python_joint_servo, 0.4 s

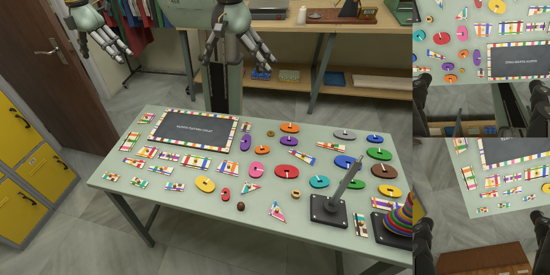R joints 138 31 -120 117 -69 34 82, 464 -154 1189, 0 0 -100, 0 100 0, 126, tips 0 -76 145, 23 99 132, 0 74 147, -23 99 132. L joints -27 133 45 130 -70 34 -108, 412 258 1190, 0 0 -100, 0 -100 0, 126, tips 0 76 145, 23 -102 130, 0 -74 147, -23 -102 130. Torso joints 821. Base. Camera 925 452 1478, -61 -36 -71, -42 90 -10
right.servo_j([2.401, 0.539, -2.096, 2.039, -1.206, 0.593, 1.423])
right.gripper.move(0.126)
right.move_thumb(0.000, -0.076, 0.145)
right.move_index(0.023, 0.099, 0.132)
right.move_middle(0.000, 0.074, 0.147)
right.move_ring(-0.023, 0.099, 0.132)
left.servo_j([-0.469, 2.324, 0.781, 2.261, -1.222, 0.589, -1.883])
left.gripper.move(0.126)
left.move_thumb(0.000, 0.076, 0.145)
left.move_index(0.023, -0.102, 0.130)
left.move_middle(0.000, -0.074, 0.147)
left.move_ring(-0.023, -0.102, 0.130)
torso.move(0.821)
base.move(0.000, 0.000, 0.000)

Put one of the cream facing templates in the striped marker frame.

right.servo_j([2.397, 0.538, -2.101, 2.030, -1.205, 0.592, 1.414])
right.move_thumb(0.000, -0.075, 0.145)
right.move_index(0.023, 0.103, 0.129)
right.move_ring(-0.023, 0.103, 0.129)
left.servo_j([-0.478, 2.333, 0.781, 2.250, -1.218, 0.589, -1.885])
base.move(0.000, 0.000, 0.002)
